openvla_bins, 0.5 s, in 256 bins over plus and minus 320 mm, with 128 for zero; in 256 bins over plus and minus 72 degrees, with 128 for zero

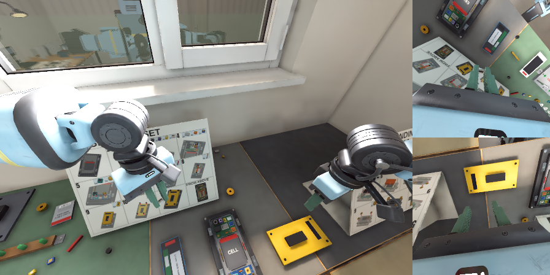R 307 177 405, 0 75 66, -93 25 -29, 47. L -114 150 359, 11 82 56, -73 45 -52, 13. Base. Head -3 41. Camera 535, 0 -75 -66

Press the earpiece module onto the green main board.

128 128 128 128 128 128 110 183 127 134 126 150 146 0 128 128 128 128 128
